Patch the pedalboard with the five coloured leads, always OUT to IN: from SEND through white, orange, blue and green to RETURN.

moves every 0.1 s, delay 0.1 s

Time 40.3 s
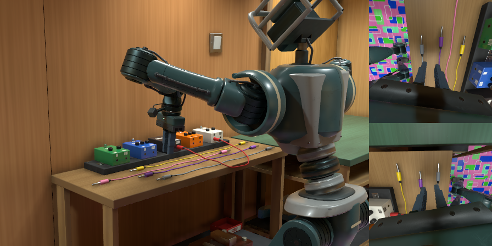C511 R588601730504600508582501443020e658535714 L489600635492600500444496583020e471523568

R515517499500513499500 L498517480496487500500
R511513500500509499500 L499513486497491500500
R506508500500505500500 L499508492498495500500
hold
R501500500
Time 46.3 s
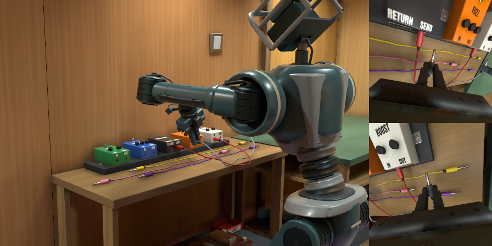C511 R564605739479597493570520568012e645539719 L515603692523591536565459564012e477543603

R493502494 L508502510
R487504491500499500500 L513504517
R483506488 L516506522500500501500
R483509490 L514509521
R485511494e486499502 L509512518
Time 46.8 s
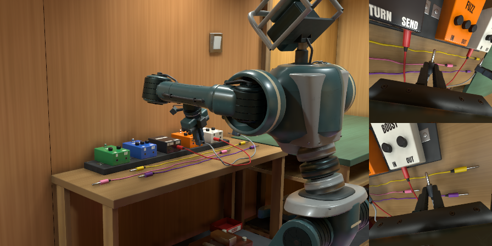C511 R560606736479597493570520569012e641539720 L519604698522591536565459564012e482543610

R487510499 L502510514
R489507502 L498507511
R492503504501500500500 L495503508
R493500506 L494501507
R494500506 L494500505
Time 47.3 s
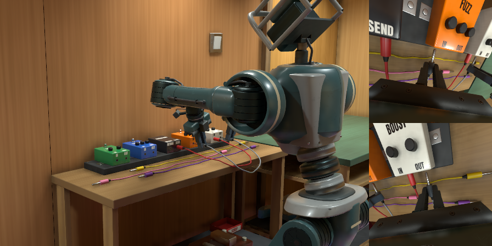C511 R552611735479598493570520569012e634539721 L522609706522591536565459564012e487547616

R497500504 L496501503
L497500502
hold
hold
R497499502 L498499501
R495499504 L496499503
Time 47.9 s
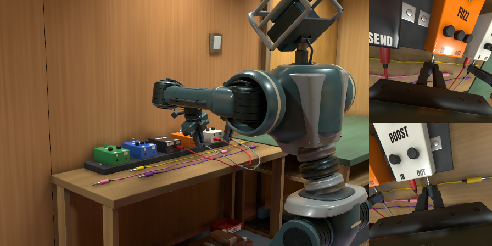C511 R550611737479598494570519569012e632540721 L520609708522591536565459564012e488548617

R493500506 L493500506
R492499507500500501500 L491500508
R490499508 L489500509
R489499510 L489500509
R488500511 L487500512
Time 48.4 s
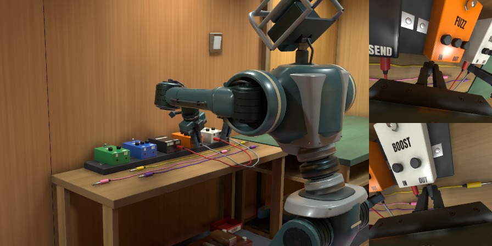C511 R548611739480598493570519569012e628540721 L518609710523591535565459564012e490550619

R487500511 L485500514501499501500
R490500509 L487500511
L490500509
L491500508
R492500507 L493500506
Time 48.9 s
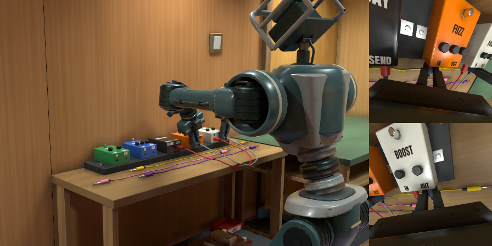C511 R546611741481598492570519569012e625541721 L516609713523591534566460564012e493551621

R495500504 L496500503
R498499500 L499500500
R500499499 L501500498
R501499497 L502500496
hold
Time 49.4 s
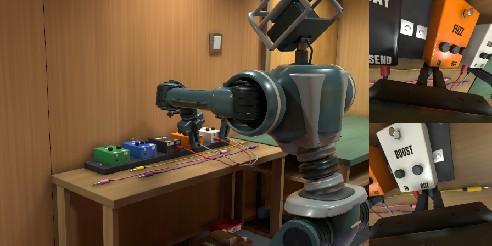C511 R546611741480598493570520569012e627541722 L516609713522591536565459564012e491550620

hold
R500499499 L500499499500500500500 B500500500
R501499499500500500500
hold
hold
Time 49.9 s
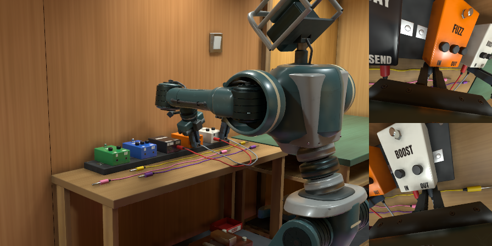C511 R546611741479598493570520569012e627541722 L516609713522591536565459564012e490550620

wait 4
R500499499500500500510 L500499500500500500510
R500499500500500500508 L500500500500500500508
L501500499
R501501500
hold
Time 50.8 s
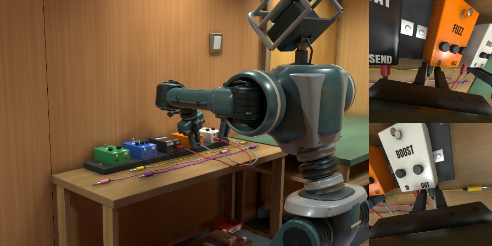C511 R546611741479598493570520569020e627541722 L516609712522591536565459564020e490550620

R502497499 L500497498
R504493498 L500493494499499500500
R506487498500503500500 L497488488499497500500
R508482499500506500500 L493484483498494500500
R509481500500510499500 L488482479497490500500
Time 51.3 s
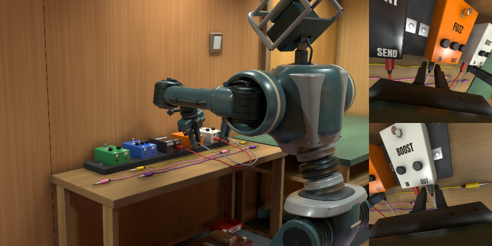C511 R548608740479598494571520567020e629540721 L516606710521591536564460565020e488548618

R511484499500514498500 L486484475496486500500
R512487499500516497500 L483487473495484500500
R511489500500517497500 L483489472494484500500
R511492500500517498500 L483492471494483499500
R512496499500517498500 L483496471495483500500
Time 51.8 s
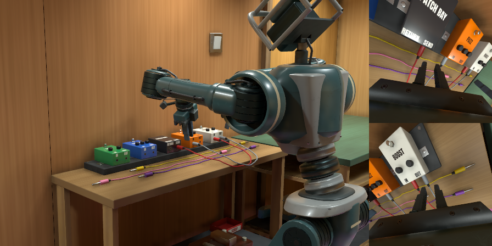C511 R554600740482598499587517546020e635535720 L507598696512594533545466583020e480538607

R512498499500517497500 L483498471495483500500
R511500499500517497500e505494498 L483500471494483500500e493488481
R511500499500517498500 L483500472494483500500
R512500500499518498500 L484500471495483500500
R512500499499517498500 L484500471495483500500
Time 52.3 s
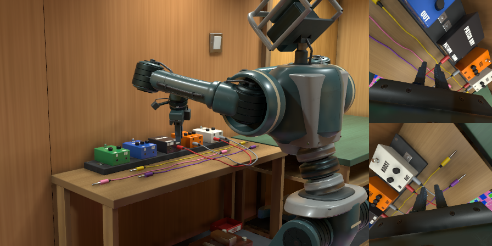C511 R560599739487599505598512515020e639533719 L498597680503597525514475596020e475532595

R512500499500517497500 L483500471494483500500
R511500499500517497500 L483500471494483500500
R511500499500517498500 L484500470495483500500
R512500499500517498500 L485500471495484500500e497493482
R512500499500517497500 L484500470494483500500
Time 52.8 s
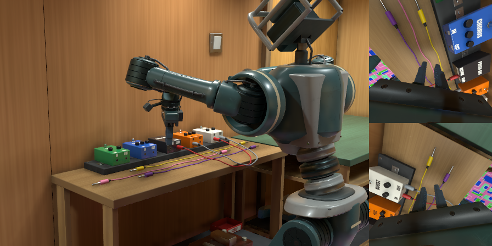C511 R566599739494599508598508482020e642533719 L489597663496599516482484597020e472529584

R512501499500517497500 L484500471495483500500
R512502498500517498500 L484502470495483500500
R512504498500517498500 L484505470494483500500
R512509499500517498500e502498499 L484509470494483500500
R511515499500516497500e501500500 L484514472495484500500
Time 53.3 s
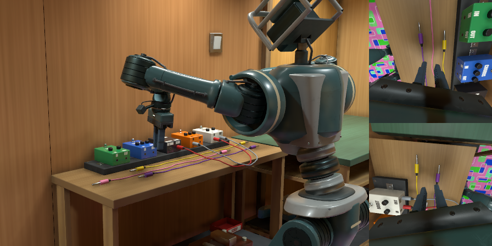C511 R573599738501600509587504451020e645533718 L480598647493600503451494587020e470528574

R510518499500515498500 L486518473495485500500
R508517499499513498500 L490517478496488500500
R506512499499509499500 L493512485497492500500
R503506499500504500500 L496506492498496500500
L498502497
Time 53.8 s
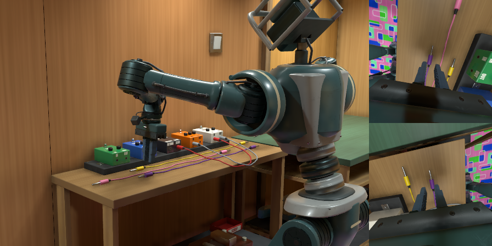C511 R578607737507599507571500430020e646535718 L473606634494600494431500572020e468531566

hold
hold
R500501500 L501501500
R500506499 L501506501
R499512499500501500500 L501511501501500501500
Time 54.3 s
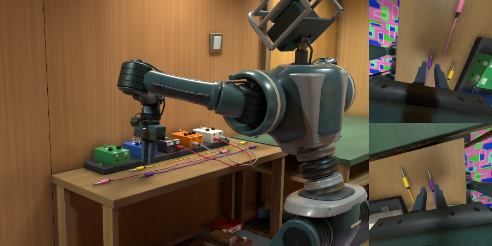C511 R579609737507599507571500429020e646535718 L472607633494600493430501572020e468531566

R499517498 L501517502
R499520498 L502520502e499506506
R499519499 L501518501e500503508
R500516500 L500515500e500503506
R500510500 L500510500e499506501
